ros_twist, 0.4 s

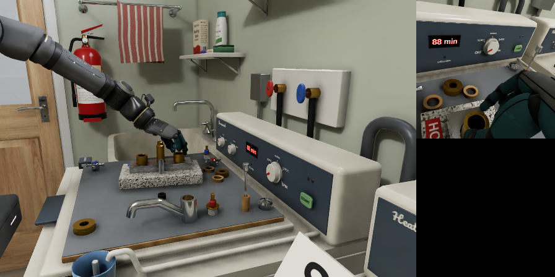R 585 155 98, 40 30 -87, 59 -81 0, 17, tips 13 19 104, 13 61 106, 6 36 58. Base. Camera 414 -615 335, 31 92 -25, 95 -32 0

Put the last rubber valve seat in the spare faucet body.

twist: {linear: {x: -0.014, y: -0.011, z: 0.040}, angular: {x: 0.00, y: 0.00, z: 0.00}}
gripper: {position: 0.017}
thumb: {thumb_x: 0.000, thumb_y: 0.000, thumb_z: 0.000}
index: {index_x: 0.000, index_y: -0.006, index_z: 0.000}
middle: {middle_x: -0.001, middle_y: 0.000, middle_z: 0.003}
cmd_vel: {linear: {x: 0.000, y: 0.000}, angular: {z: 0.000}}
